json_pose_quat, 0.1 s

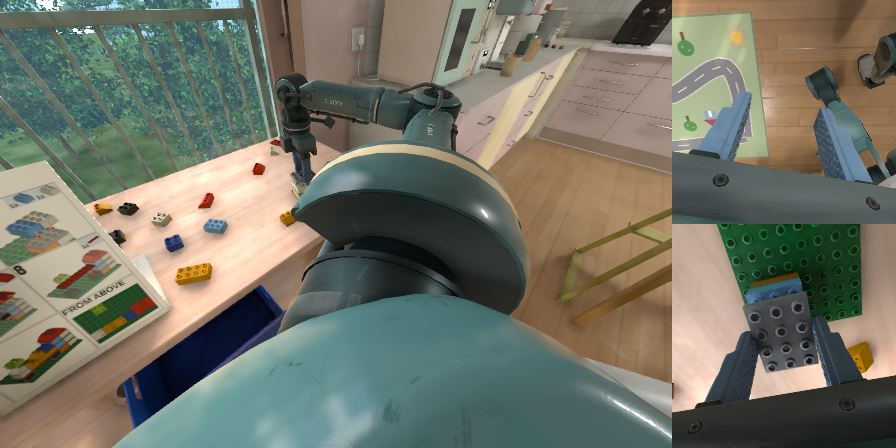R 327 -576 82, -1 1 -100, -76 64 1, 46. L 392 186 221, 0 0 -100, -66 -75 0, 54. Base. Head -71 45. Camera 56 -77 432, 23 -67 -71, -95 -32 0
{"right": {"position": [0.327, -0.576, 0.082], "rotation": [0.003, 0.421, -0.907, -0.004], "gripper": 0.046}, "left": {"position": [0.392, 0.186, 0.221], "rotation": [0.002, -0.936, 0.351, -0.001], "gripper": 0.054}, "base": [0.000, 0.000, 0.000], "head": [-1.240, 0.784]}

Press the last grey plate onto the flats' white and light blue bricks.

{"right": {"position": [0.327, -0.577, 0.076], "rotation": [0.003, 0.422, -0.907, -0.003], "gripper": 0.036}}
